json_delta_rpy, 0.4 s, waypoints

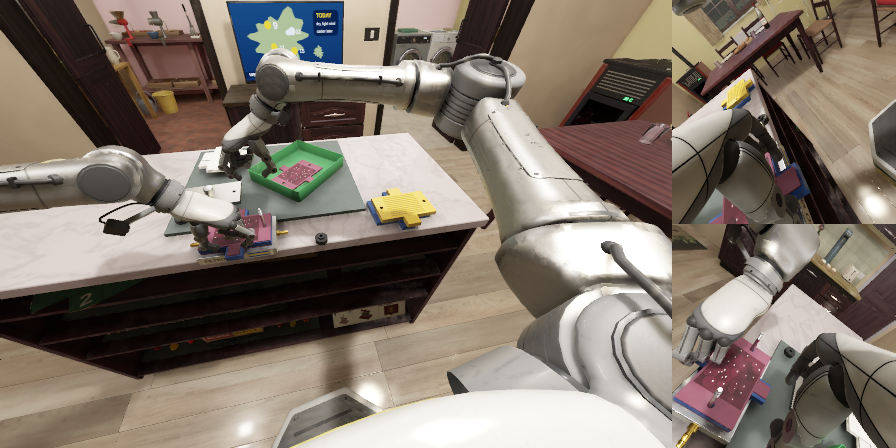R 632 20 152, -1 -1 -100, 15 99 -1, 28, tips 15 20 122, 17 82 124, 7 47 80, -11 43 71. L 507 99 61, 0 0 -100, 14 99 0, 28, tips 15 -20 122, 16 -81 123, 6 -47 80, -11 -44 71. Base. Head -19 46. Camera 133 -25 466, 66 -22 -72, -32 -95 0

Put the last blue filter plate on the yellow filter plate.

{"right": {"position": {"x": 9.6, "y": 55.2, "z": -27.9}, "rotation": {"roll": 0.2, "pitch": -0.3, "yaw": -0.1}, "thumb": {"thumb_x": -0.2, "thumb_y": 0.0, "thumb_z": 0.0}, "index": {"index_x": 0.0, "index_y": -0.1, "index_z": 0.0}, "middle": {"middle_x": 0.0, "middle_y": 0.0, "middle_z": 0.1}, "ring": {"ring_x": 0.0, "ring_y": 0.0, "ring_z": 0.1}}, "left": {"position": {"x": 0.0, "y": 0.5, "z": 0.0}, "thumb": {"thumb_x": 0.4, "thumb_y": 0.1, "thumb_z": 0.1}, "index": {"index_x": -0.1, "index_y": 0.0, "index_z": 0.4}, "middle": {"middle_x": -0.1, "middle_y": -0.2, "middle_z": -0.3}, "ring": {"ring_x": 0.2, "ring_y": -0.5, "ring_z": -0.6}}, "base": {"forward": 0.1, "left": 0.1, "turn_left": 0.0}, "head": {"pan": 0.1, "tilt": 0.0}}
